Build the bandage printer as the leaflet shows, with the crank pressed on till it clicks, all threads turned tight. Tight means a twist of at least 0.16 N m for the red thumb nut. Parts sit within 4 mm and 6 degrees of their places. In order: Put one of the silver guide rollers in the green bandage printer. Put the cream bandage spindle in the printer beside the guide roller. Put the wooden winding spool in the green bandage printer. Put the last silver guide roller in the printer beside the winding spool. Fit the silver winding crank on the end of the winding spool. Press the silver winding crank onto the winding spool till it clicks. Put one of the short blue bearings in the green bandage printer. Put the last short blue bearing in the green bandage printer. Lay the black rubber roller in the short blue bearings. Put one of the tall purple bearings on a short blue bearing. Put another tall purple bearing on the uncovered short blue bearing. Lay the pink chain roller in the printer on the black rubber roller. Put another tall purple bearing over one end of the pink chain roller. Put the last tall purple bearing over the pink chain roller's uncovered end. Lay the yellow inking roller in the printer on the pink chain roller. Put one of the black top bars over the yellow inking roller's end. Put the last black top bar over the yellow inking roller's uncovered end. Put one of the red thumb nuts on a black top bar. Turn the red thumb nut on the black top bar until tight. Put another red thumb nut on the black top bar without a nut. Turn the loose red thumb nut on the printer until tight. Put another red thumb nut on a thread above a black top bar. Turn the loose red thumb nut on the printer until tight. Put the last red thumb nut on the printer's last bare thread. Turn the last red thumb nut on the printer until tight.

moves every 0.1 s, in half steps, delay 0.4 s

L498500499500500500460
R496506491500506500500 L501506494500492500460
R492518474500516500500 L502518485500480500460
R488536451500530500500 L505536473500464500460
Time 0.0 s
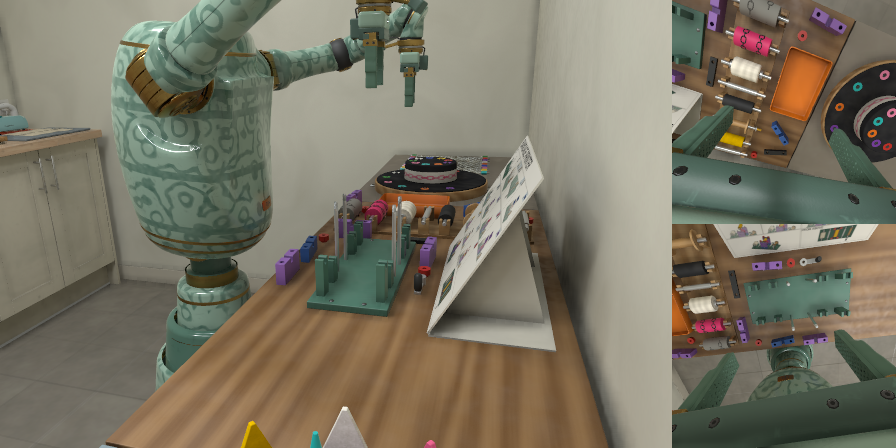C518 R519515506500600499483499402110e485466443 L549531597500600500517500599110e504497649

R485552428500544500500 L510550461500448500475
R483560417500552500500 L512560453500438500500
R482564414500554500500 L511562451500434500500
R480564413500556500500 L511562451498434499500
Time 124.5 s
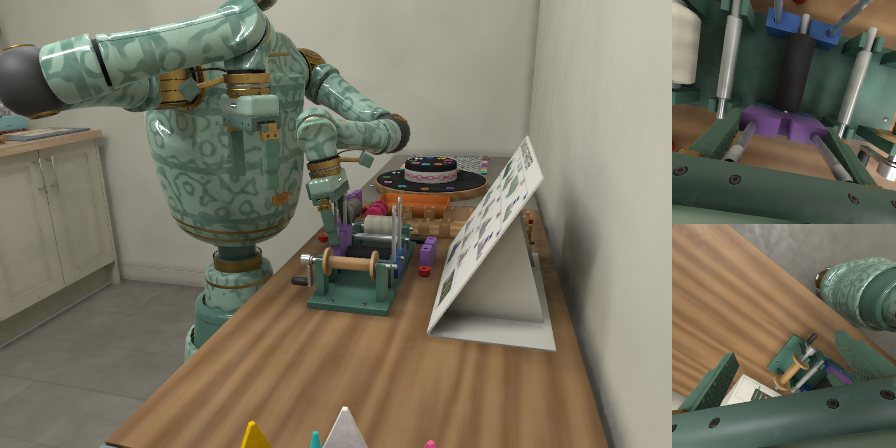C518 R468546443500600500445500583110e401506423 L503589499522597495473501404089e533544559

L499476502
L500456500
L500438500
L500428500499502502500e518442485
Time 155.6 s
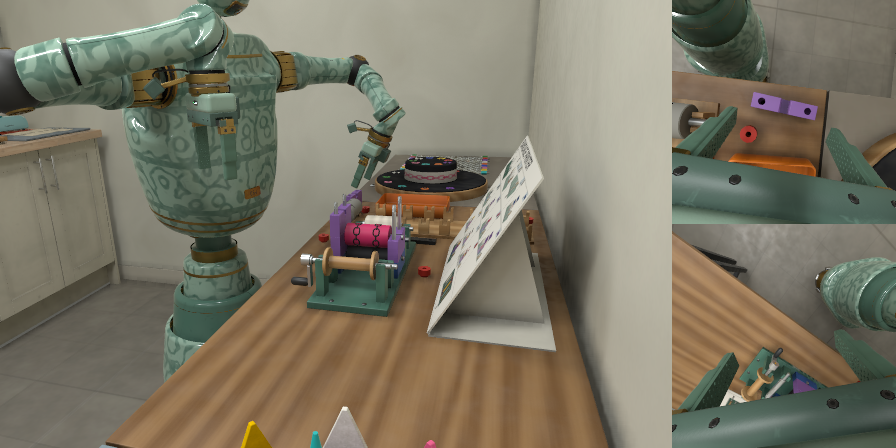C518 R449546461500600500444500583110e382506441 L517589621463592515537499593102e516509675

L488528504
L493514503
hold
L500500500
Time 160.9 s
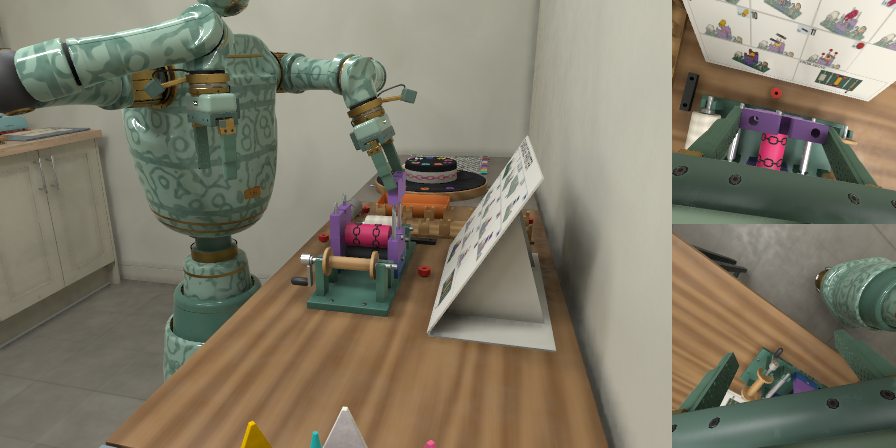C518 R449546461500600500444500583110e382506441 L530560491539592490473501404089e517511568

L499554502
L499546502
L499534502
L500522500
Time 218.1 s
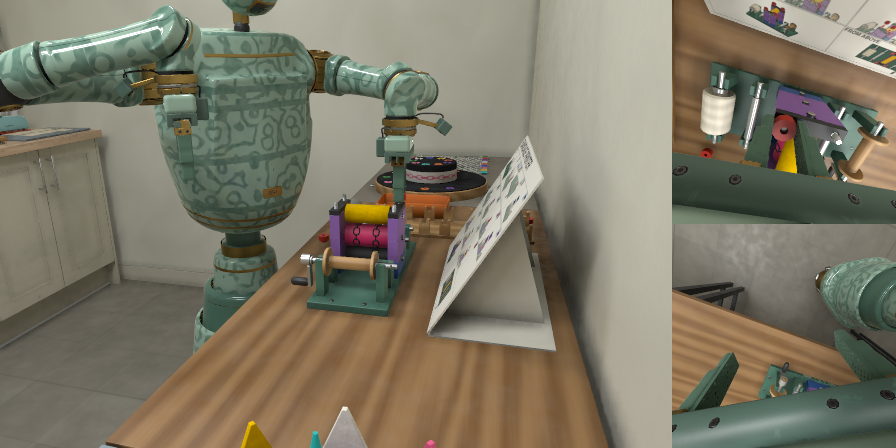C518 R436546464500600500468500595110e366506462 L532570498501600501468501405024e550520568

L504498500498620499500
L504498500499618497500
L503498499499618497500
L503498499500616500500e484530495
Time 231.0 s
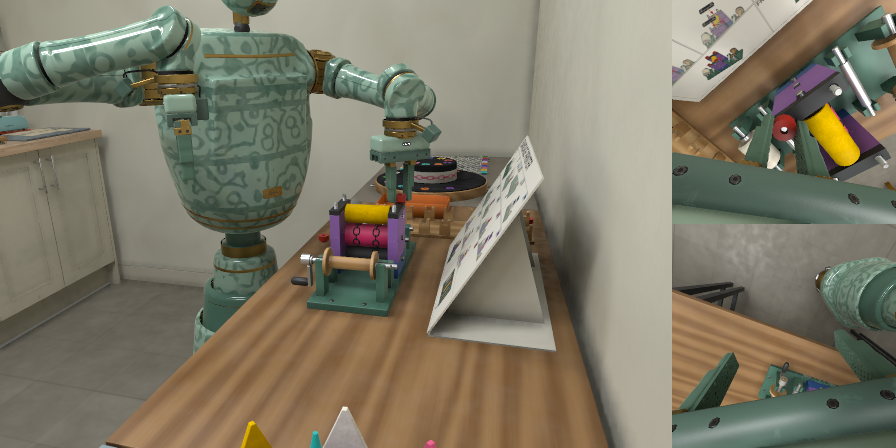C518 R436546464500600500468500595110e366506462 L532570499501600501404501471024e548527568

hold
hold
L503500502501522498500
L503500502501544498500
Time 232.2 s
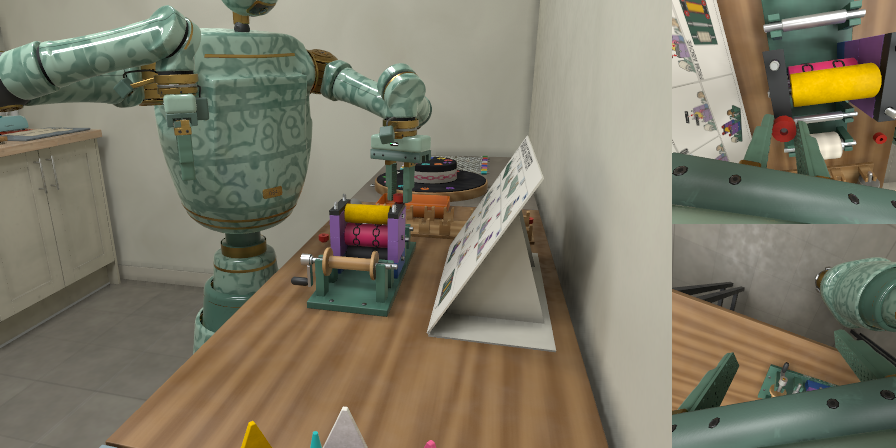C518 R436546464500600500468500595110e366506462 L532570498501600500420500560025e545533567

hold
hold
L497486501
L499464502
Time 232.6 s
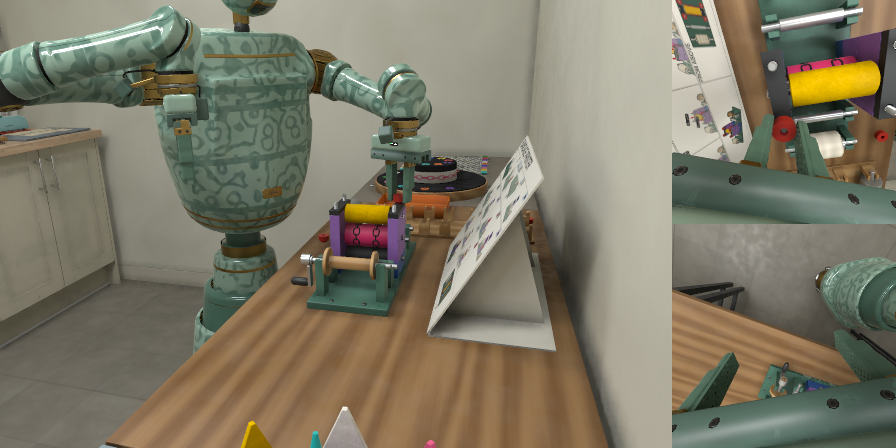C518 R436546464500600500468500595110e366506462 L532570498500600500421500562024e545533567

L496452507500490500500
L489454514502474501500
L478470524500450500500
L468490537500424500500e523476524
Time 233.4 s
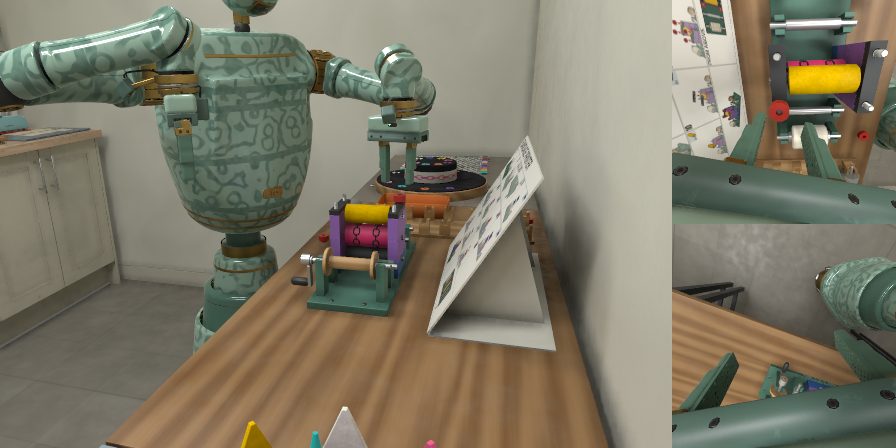C518 R436546464500600500468500595110e366506462 L531561501501600500411501546041e549524568

L460510546500402500500
L461510549499402502500
L461510549501404503500
L460510546501404503500e509474512
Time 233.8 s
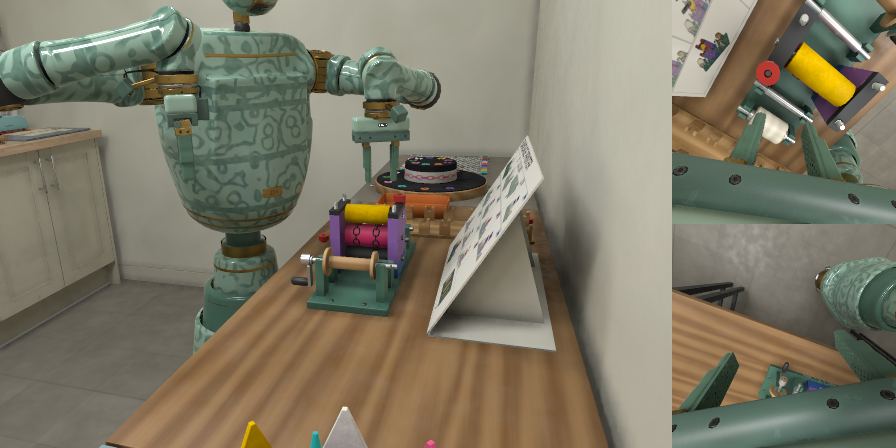C518 R436546464500600500468500595110e366506462 L523563510501600500402501479041e554519574

L460510546502402501500e505474508
L460510546500402500500
L462510547500404500500
L462510547502404501500
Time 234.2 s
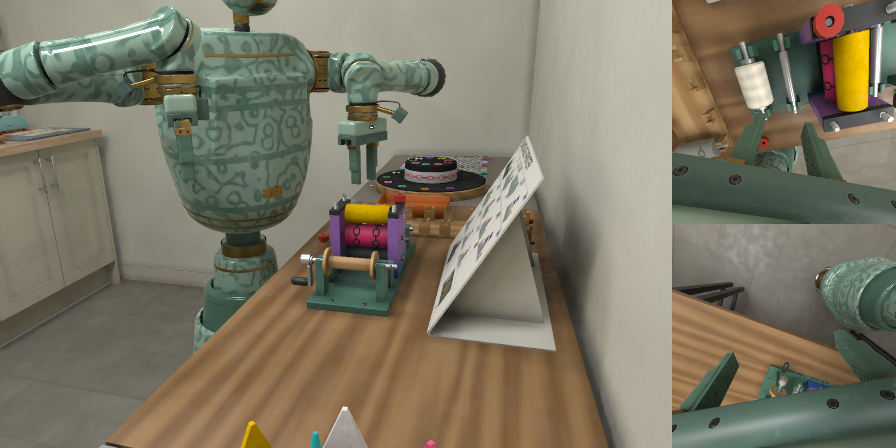C518 R436546464500600500468500595110e366506462 L514565520501600500441501420041e557512578

L462510547502402501500
L460512546500402500500
L460524546500404500500e491486485
L463544545501406503500
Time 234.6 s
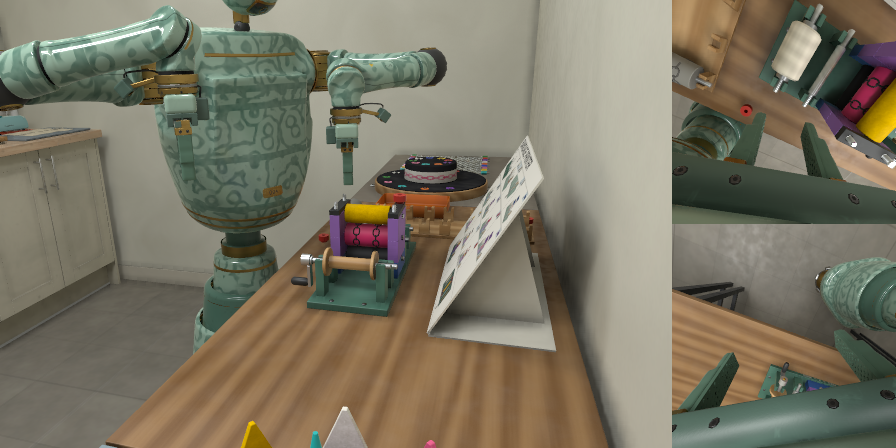C518 R436546464500600500468500595110e366506462 L506567530502600500508499400041e558506579

L469568540501420503500
L475588529500440500500
L484590518500462500500
L492576509500482500500
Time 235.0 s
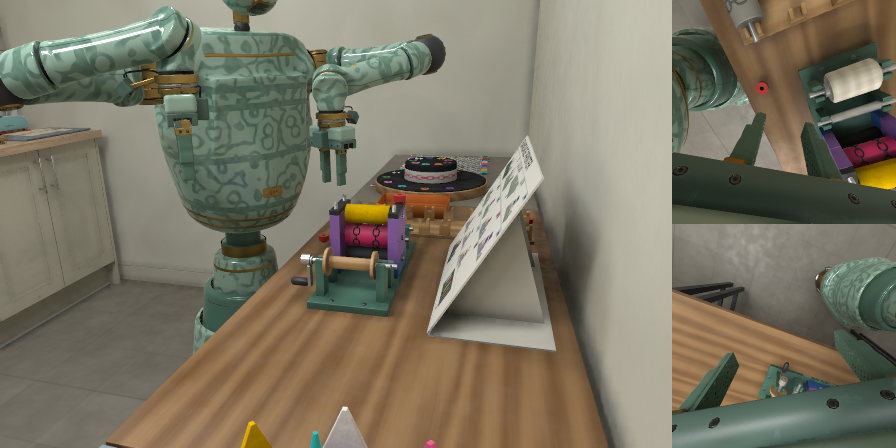C518 R436546464500600500468500595110e366506462 L498571540502600500572499431041e556499577

L498550503
L499520502
L500502500499500502500
L500498500
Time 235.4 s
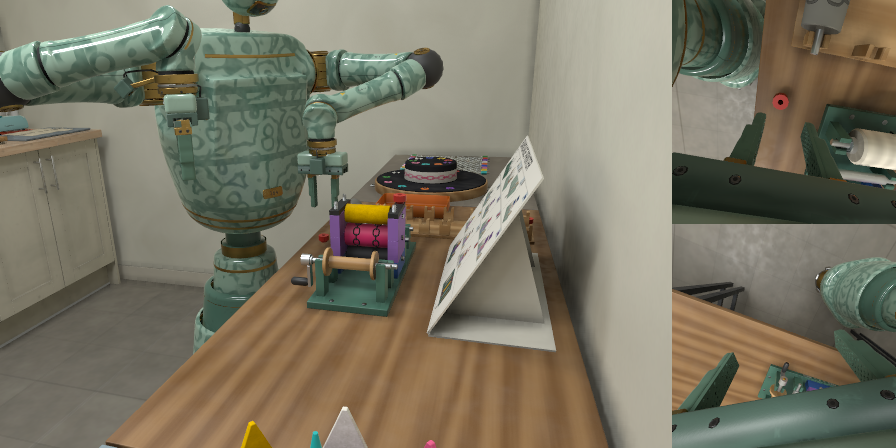C518 R436546464500600500468500595110e366506462 L493588546502600501595499470041e554509573

L500500500500500500500
L498508499
L497522501497500501500
L497536501e499538509
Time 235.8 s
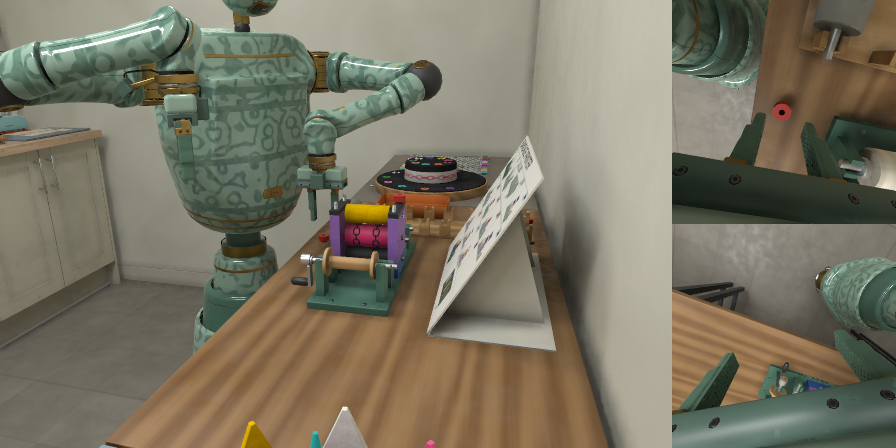C518 R436546464500600500468500595110e366506462 L492595547501600501596499473041e554514573

L497544501
L498542499
L498534499
L500522500
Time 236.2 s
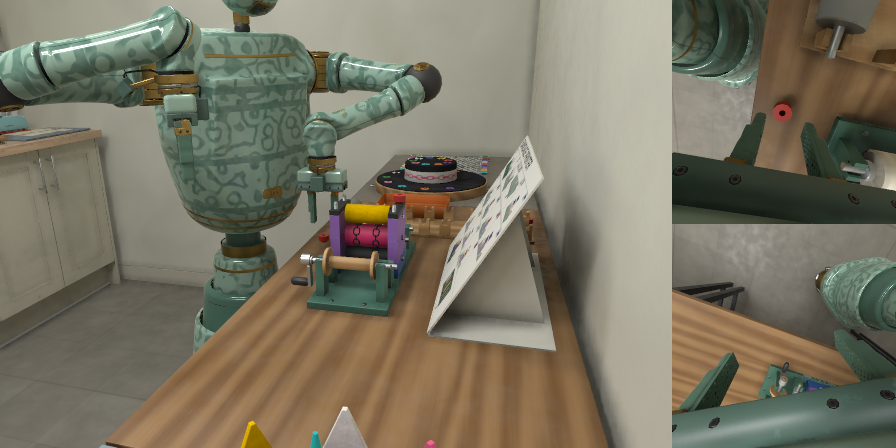C518 R436546464500600500468500595110e366506462 L492597547501600500596499473041e554517573

hold
hold
hold
L500500500500500500479
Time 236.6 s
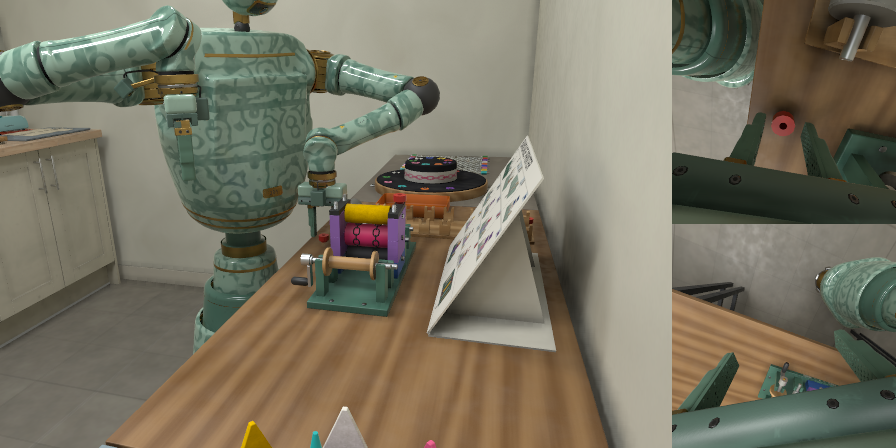C518 R436546464500600500468500595110e366506462 L492606546501600500596499473041e553524574

hold
hold
hold
L499494502
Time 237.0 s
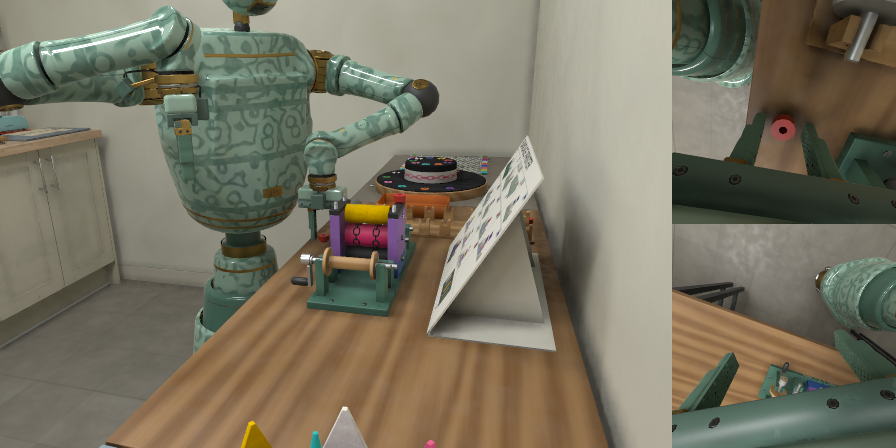C518 R436546464500600500468500595110e366506462 L492607546501600499596499473041e553525574

L499476502500500500495
L501450498500498500500
L501422494500490500500
L503402488500480500500
L507396476502462501500
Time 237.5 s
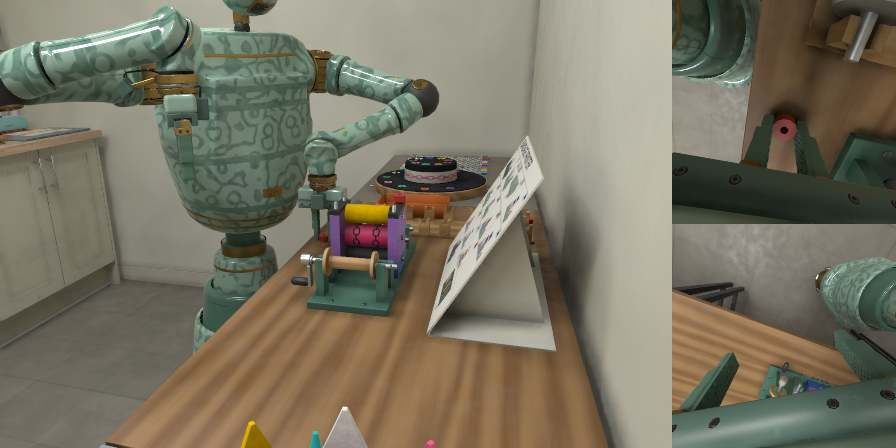C518 R436546464500600500468500595110e366506462 L492607546501600500596499473024e553525574

L513402463502442501500
L517420449502422501500
L518438440502410501500e485440491
L519454439500406500500
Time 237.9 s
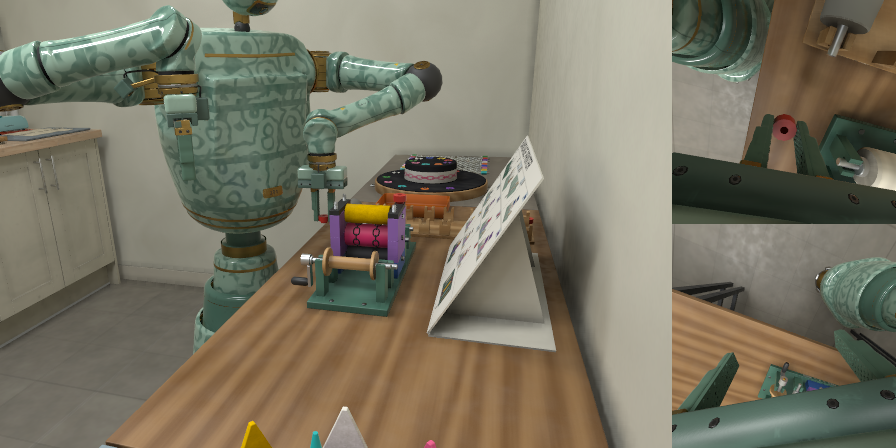C518 R436546464500600500468500595110e366506462 L492592545501600499598499480024e554512573

L520462440500406500500
L519466439500406500500
L519468439500406500500
L520468437500406500500
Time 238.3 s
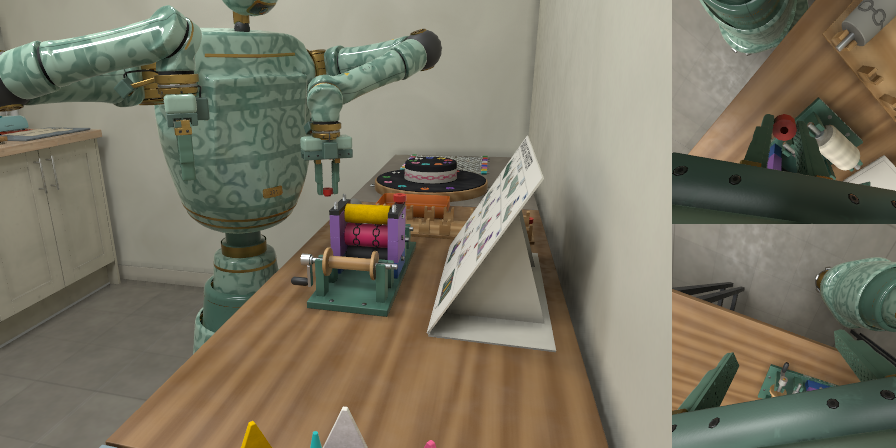C518 R436546464500600500468500595110e366506462 L496574535500600500594500533024e553495572

L521468438500406500500
L518472443500410500500
L515478448499418497500e469478478
L511500462499442497500e479496480
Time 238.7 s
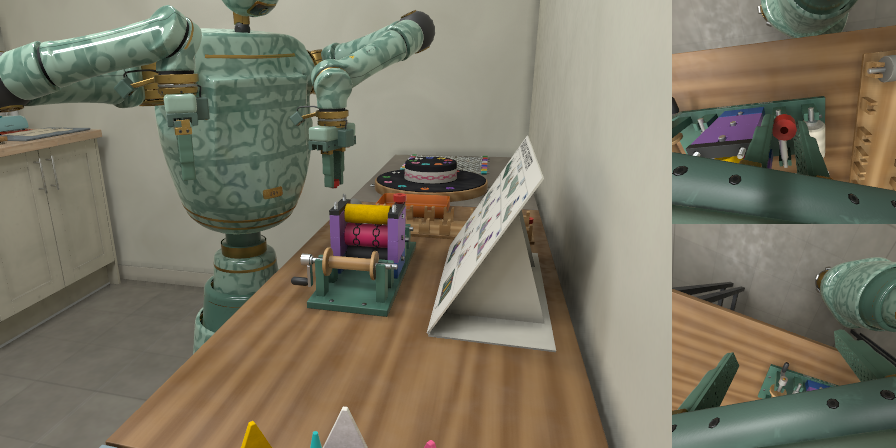C518 R436546464500600500468500595110e366506462 L499567523501600500558499582024e547485569

L508518479500468500500e489508484
L502518492499486502500
hold
hold
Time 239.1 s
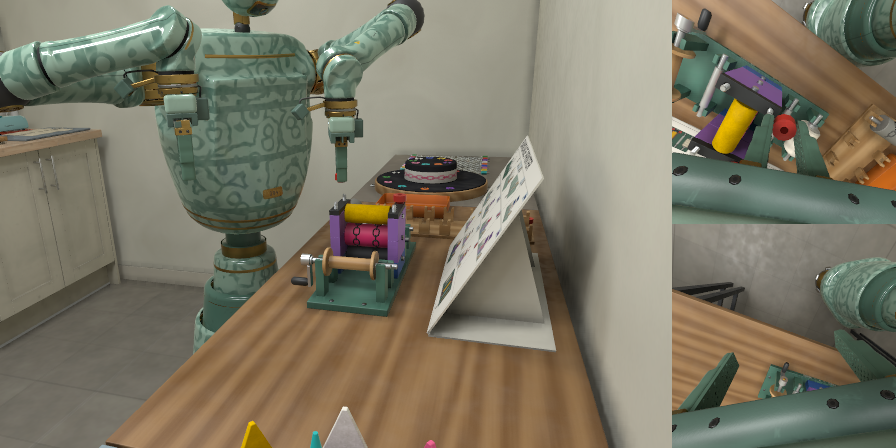C518 R436546464500600500468500595110e366506462 L504561511500600501493499600024e540478565

hold
L502508501499500497500
L502516501
L502518501
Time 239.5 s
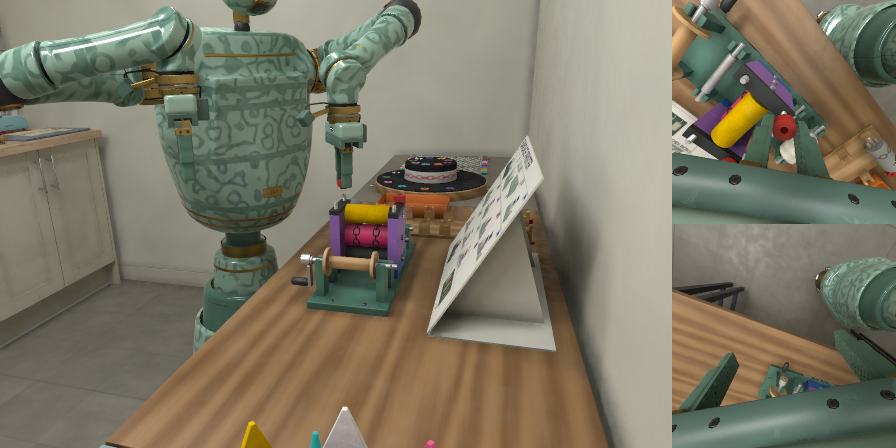C518 R436546464500600500468500595110e366506462 L505563506500600501471500596024e539480563

L500514500
L500514500
L499514502
L499510502
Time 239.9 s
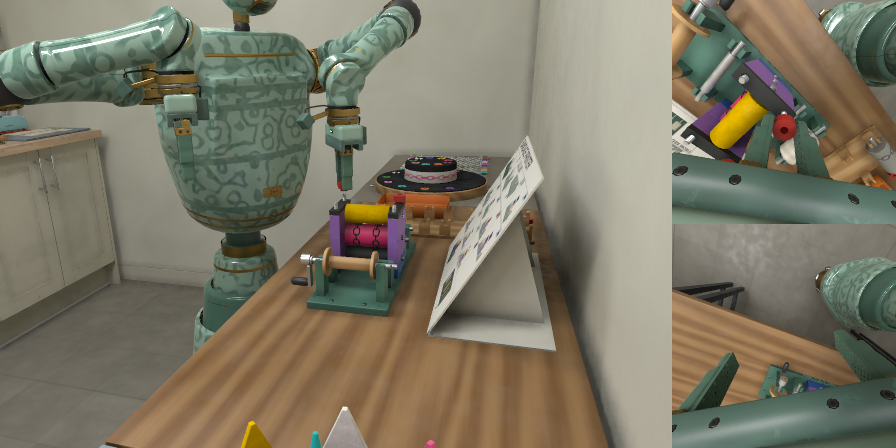C518 R436546464500600500468500595110e366506462 L505565506501600500471500596024e539480562

hold
hold
L500502500500534500500
L500502500500570500500
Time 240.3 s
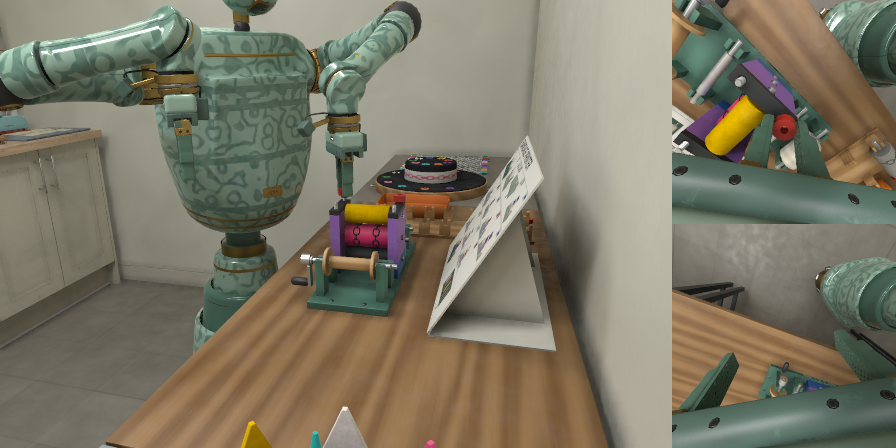C518 R436546464500600500468500595110e366506462 L505568506502600500471500596024e539482561

L502502501500594500500
L501502503500608500500
L501500503500616500500
L501500503502618501500
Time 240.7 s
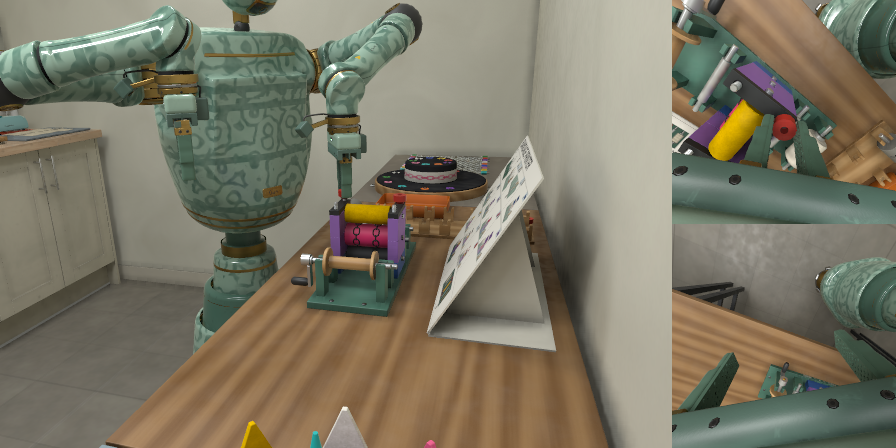C518 R436546464500600500468500595110e366506462 L505569506502600500487500599024e539483561

L501500503502618501500
L501500503501618498500
L502500504501618498500
L502500504500618500500
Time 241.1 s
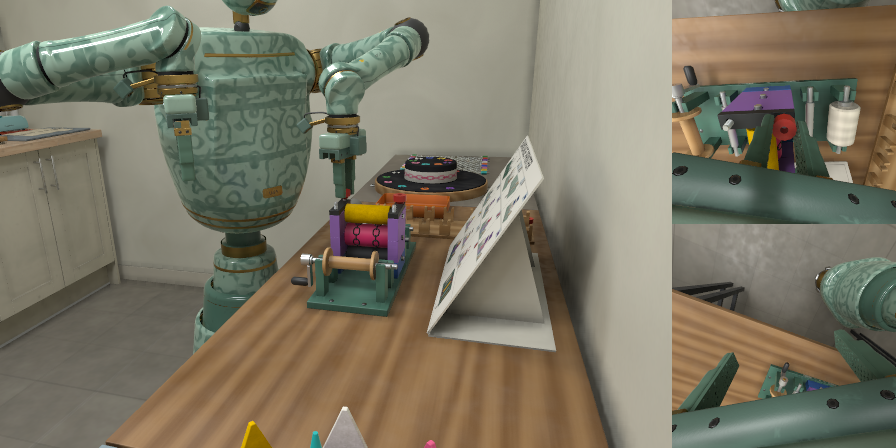C518 R436546463500600500468500595110e366506462 L505569506502600500553499585024e544491563

L502500504501618498500
L505500503501618498500
L505500503501618498500e505546503
L506500501501618498500
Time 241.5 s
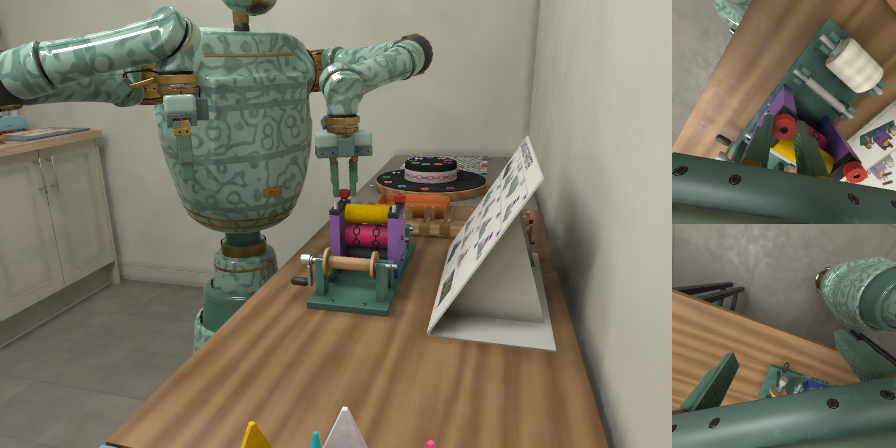C518 R436546463500600500468500595110e366506462 L505569506501600500599499515024e546500563

L506500501501616498500
L506498501499616497500
L506498501498618499500
L506498501498618499500
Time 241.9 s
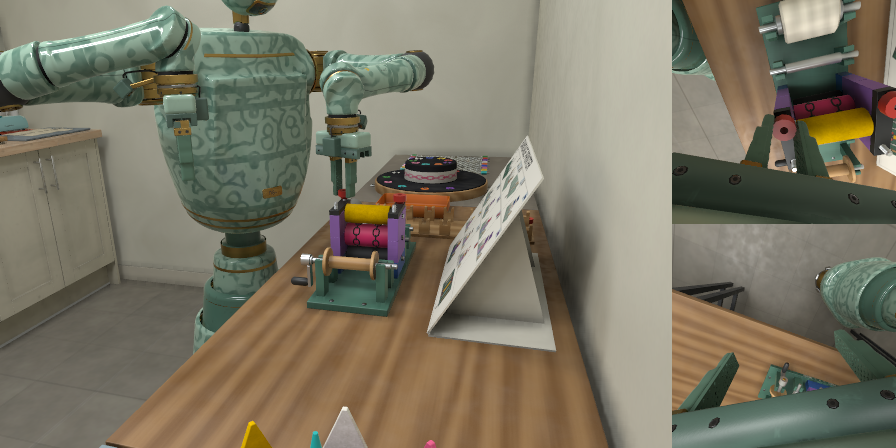C518 R436546463500600500468500595110e366506462 L505569506501600500568499426023e547508564

L506498501499618497500e493542503
L506498501499616497500
L507498500498616499500
L507498500498618499500
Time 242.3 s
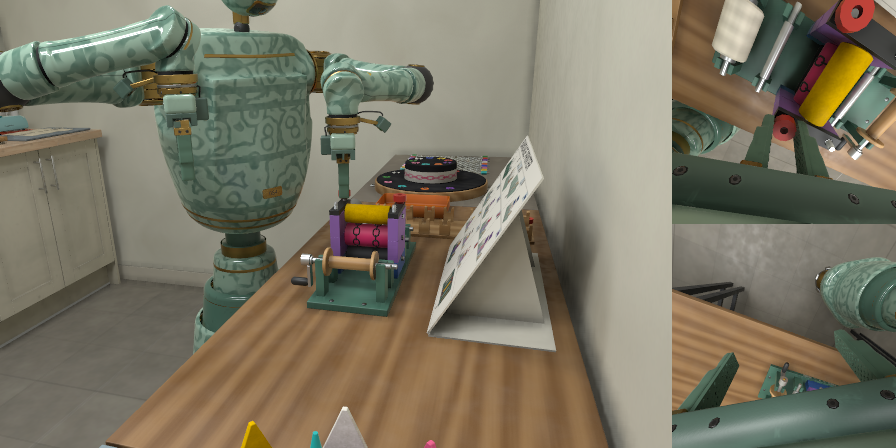C518 R436546463500600500468500595110e366506462 L505569506500600500488500401023e547516564

L507498500499618497500e488540500
L507498500499616497500
L507498500498616499500
L507498500498618499500
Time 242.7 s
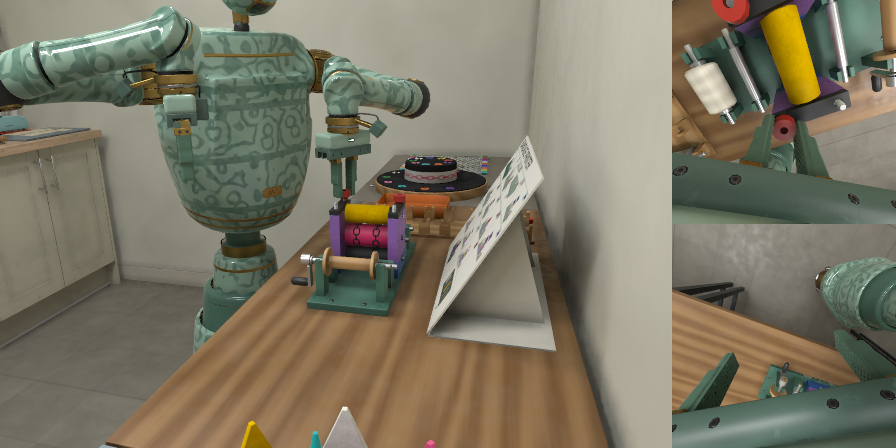C518 R436546464500600500468500595110e366506462 L505569506501600500417501444023e546524565

L507498500498618499500e490520501
L507498500498616499500e497506501
L506498501499616497500
L506498501499614497500
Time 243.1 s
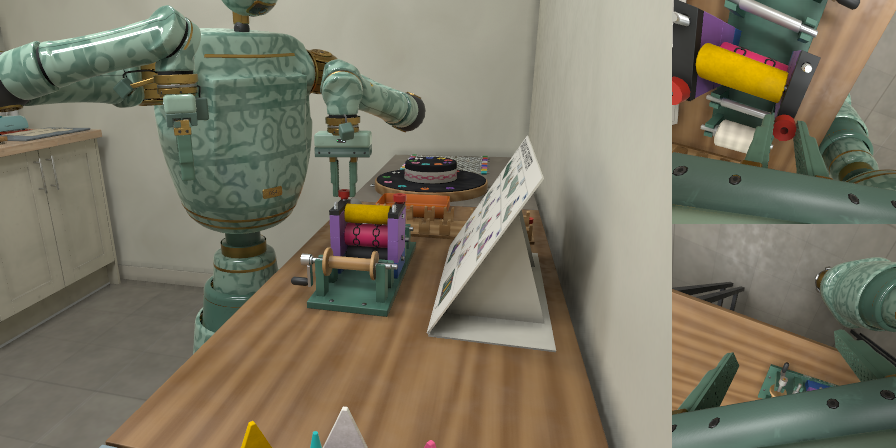C518 R436546464500600500468500595110e366506462 L505569506501600500404501527023e543532565

L506498501499604497500
L506498501498584499500e479530499
L507498500498550499500
hold
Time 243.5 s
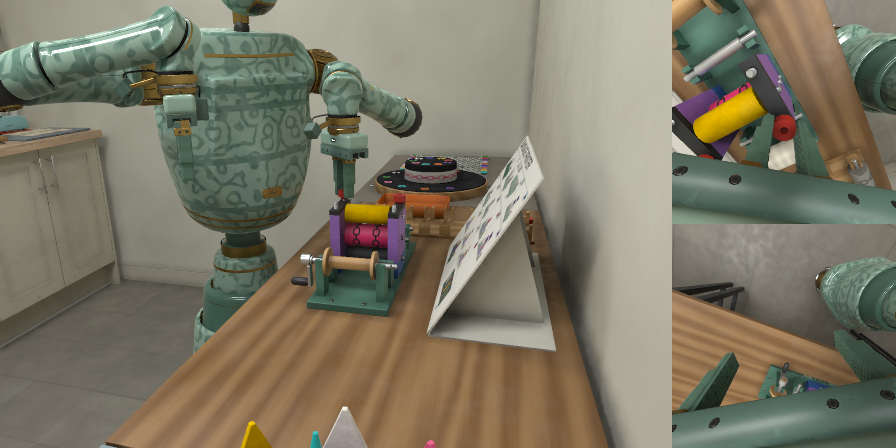C518 R436546463500600500468500595110e366506462 L505569506501600500457500590023e541536565

hold
hold
L506498501501466498510
L506498501501430498500e513482501
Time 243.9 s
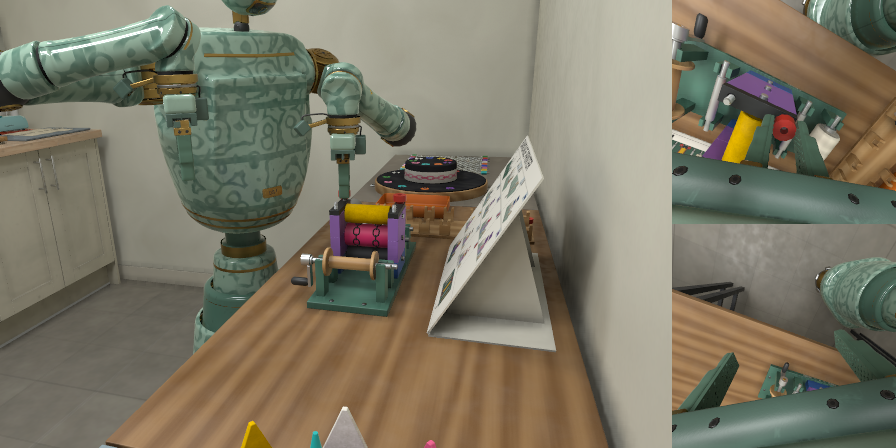C518 R436546463500600500468500595110e366506462 L505569506501600500505500600023e538541565

L506498501498404499500
L500498500498390499500
L497498501500384500500
L499498502499382502500e518464502
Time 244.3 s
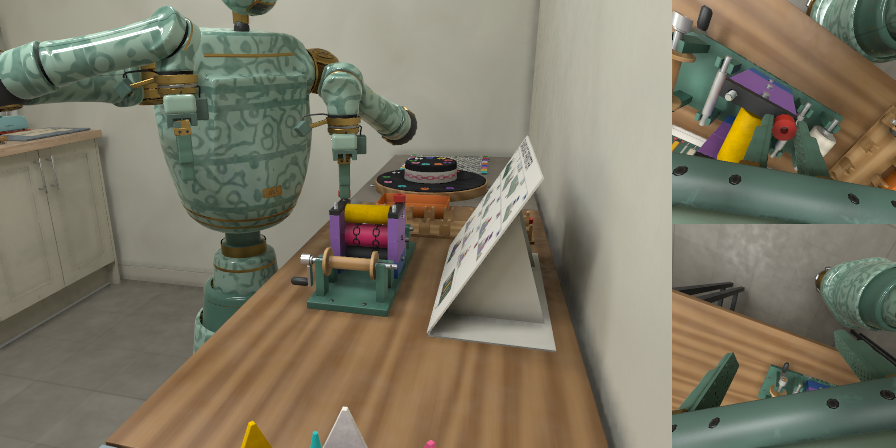C518 R436546464500600500468500595110e366506462 L505569506501600501490499599034e538541564

L500498500499382502500
L500498500499382502500
L500498500500382500500e513464498
L499498502500382500500
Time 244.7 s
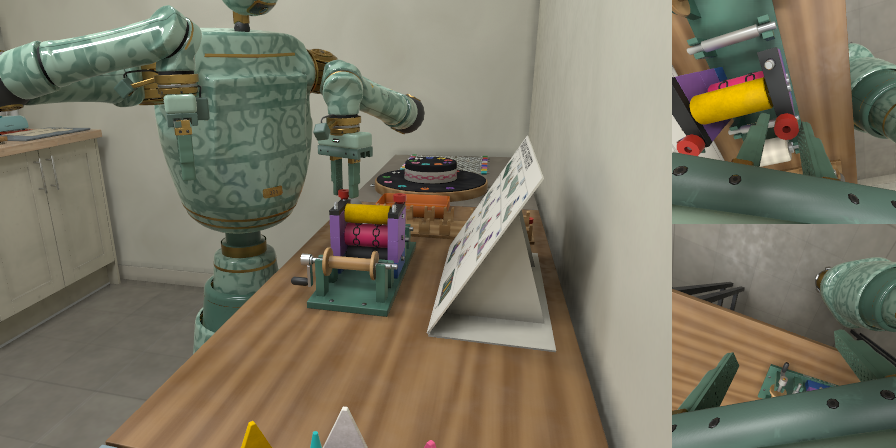C518 R436546464500600500468500595110e366506462 L505569506502600500421501561033e542534565

L499500502500382500500
L499498502500382500500
L499498502499382502500e505464499
L499498502499382502500
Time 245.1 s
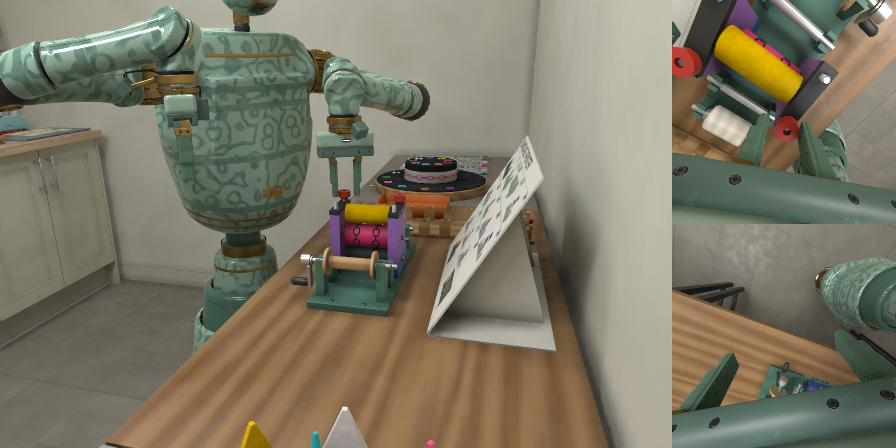C518 R436546464500600500468500595110e366506462 L505569506501600500403501478033e545526565

L499500502500382500500
L500498500500382500500
L498498499500382500500e499466497
L499498502500382500500
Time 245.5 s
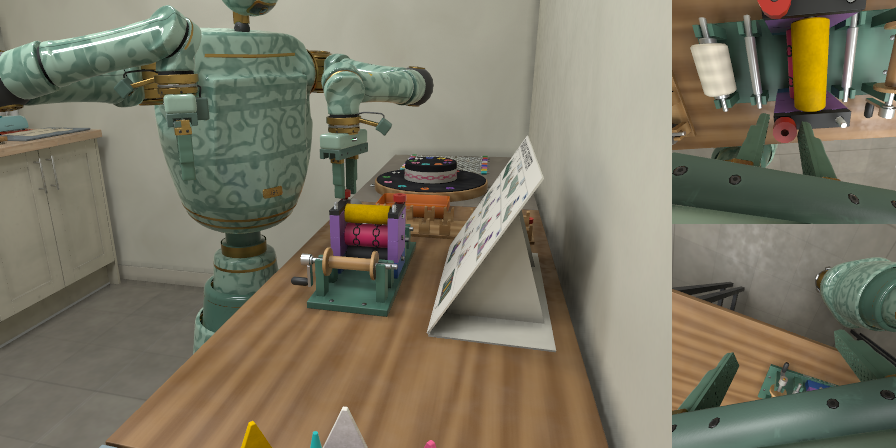C518 R436546464500600500468500595110e366506462 L505569506501600500455500411033e547517565

L499498502499382502500
L500498500497382501500
L499500502500384500500
L499500502500384500500
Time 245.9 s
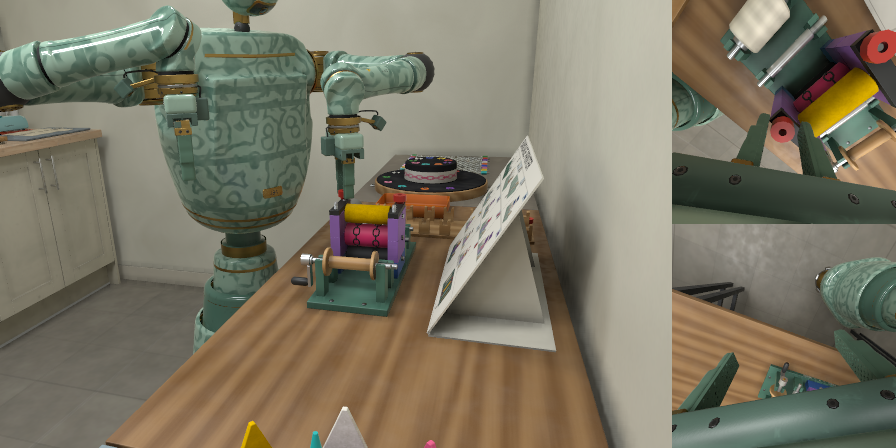C518 R436546464500600500468500595110e366506462 L505569506502600500540500408033e547509564

L499498502500382500500
L499498502499382502500
L499498502499382502500
L500500500500382500500
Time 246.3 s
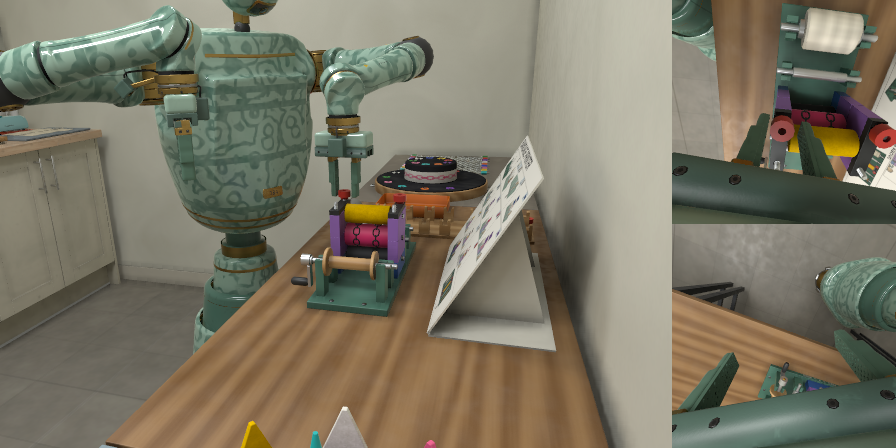C518 R436546464500600500468500595110e366506462 L505569506502600500596498472033e547501563

L500500500500382500500
L499498502500382500500
L499498502499382502500
L499500502497384501500
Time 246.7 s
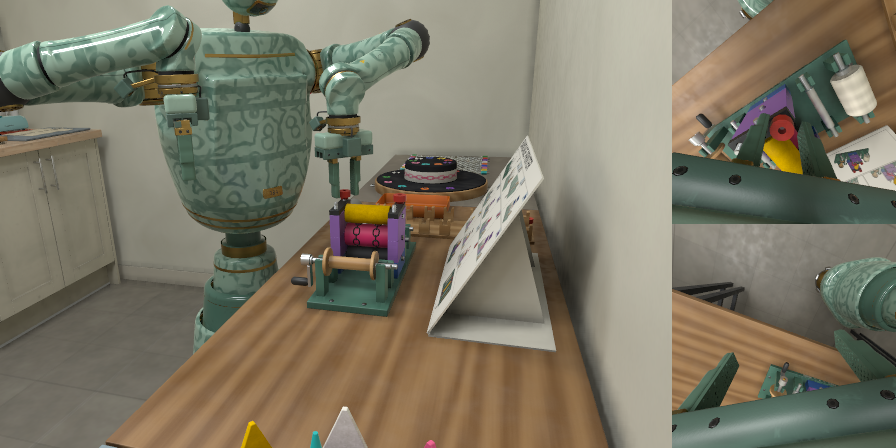C518 R436546464500600500468500595110e366506462 L505569506502600500583499556033e544492563

L500500500498398499500
L499498502500416500500
L499498502500450500500
hold
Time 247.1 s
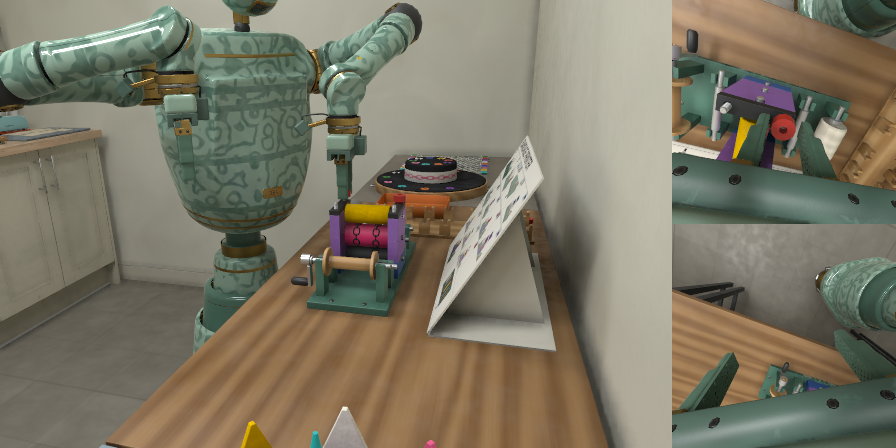C518 R436546464500600500468500595110e366506462 L505569506501600500510500600033e539483561

hold
hold
L500498500500506500487
L500498500500516500500
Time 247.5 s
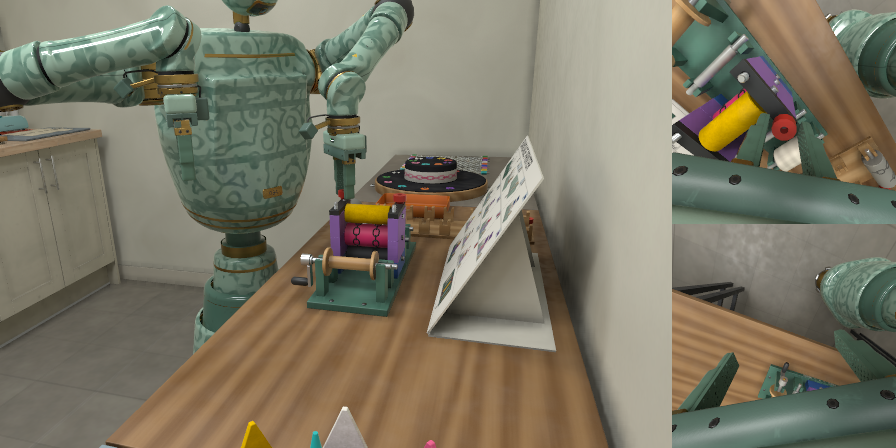C518 R436546464500600500468500595110e366506462 L505569506502600500460501592033e534477560

L500500500500544500500
L499500502500574500500
L499500502500596500500
L499500502502610501494
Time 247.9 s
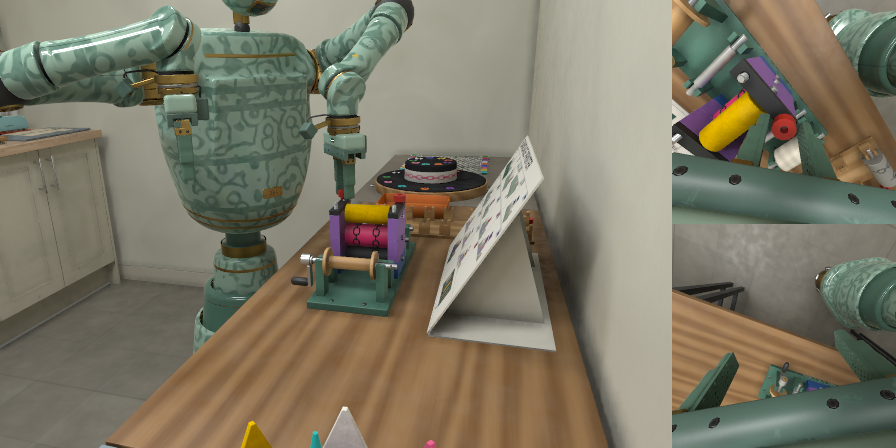C518 R436546464500600500468500595110e366506462 L505569506502600500462501592033e534477560

L499500502502614501500
L499500502500614500500
L499500502500616500500
L500498504501616498500
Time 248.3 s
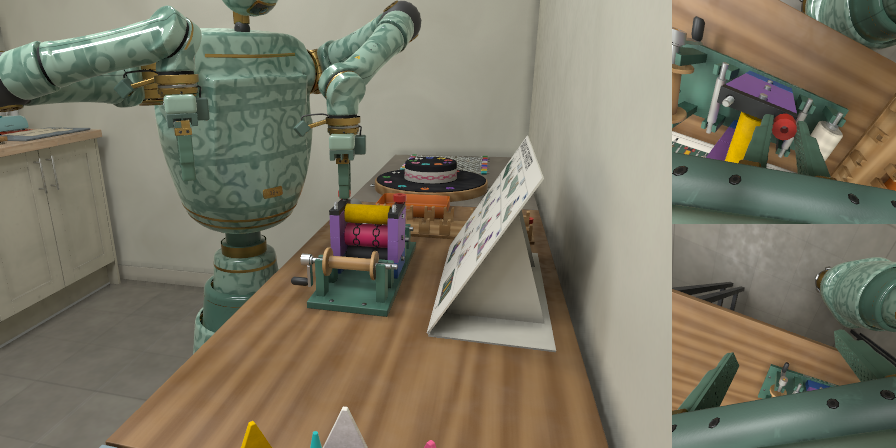C518 R436546463500600500468500595110e366506462 L505569506502600500519500598025e538482561

L500498504501614498500
L500498504503614499500
L502498504503616499500
L502498504501616498500
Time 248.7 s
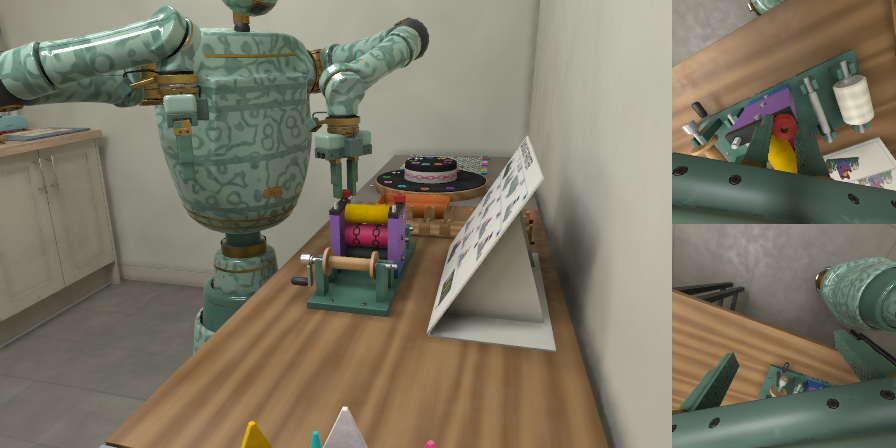C518 R436546463500600500468500595110e366506462 L505569506501600500587499549025e543491562

L502498504501614498500
L504498505501614498500
L505498503501616498500
L505498503501616498500
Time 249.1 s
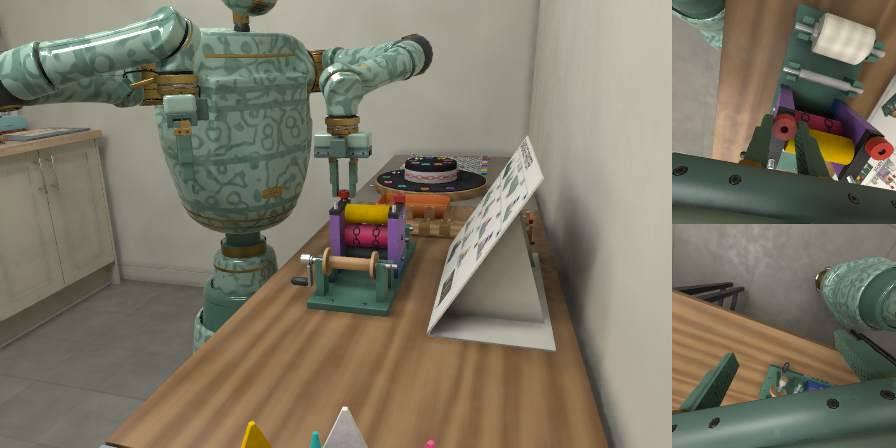C518 R436546463500600500468500595110e366506462 L505569506501600500594499467025e546500563

L505498503499614497500
L506498501498614499500e501544505
L506498501500614500500
L506498501499616497500
